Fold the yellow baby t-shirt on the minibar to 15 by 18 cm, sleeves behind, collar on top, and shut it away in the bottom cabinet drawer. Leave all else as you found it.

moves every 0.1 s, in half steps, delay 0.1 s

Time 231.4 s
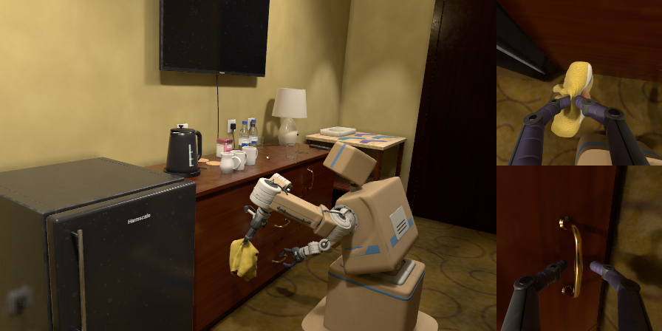C513 R562765786433556549545583467033t500475646i500524646e652690744 L503675645461590519542500591000t500500644i500483645e516601583

hold
Rt500505500i500495500
hold
Rt500505500
Rt500505500i500495500
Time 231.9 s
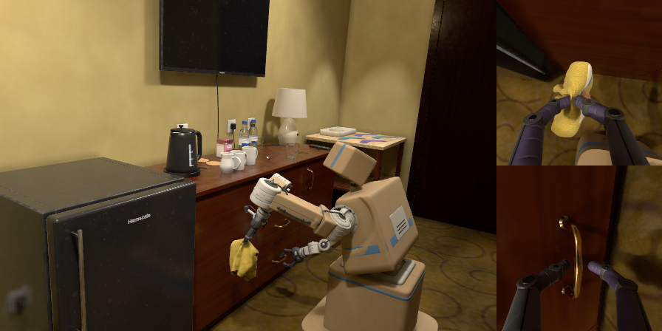C513 R562765786433556549545583467025t500480646i500521646e652690744 L503675645461590519542500591000t500500644i500483645e516601583

Rt500505500i500495500
Rt500505500i500495500
Rt500505500i500495500
Rt500505500i500495500
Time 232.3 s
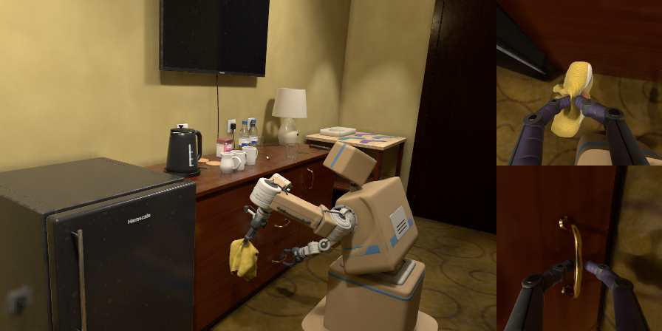C513 R562765786433556549545583467013t500485646i500515646e652690744 L503675645461590519542500591000t500500644i500483645e516601583

Rt500505500i500495500
Rt500505500i500495500
Rt500505500i500495500
Rt500499500i500495500
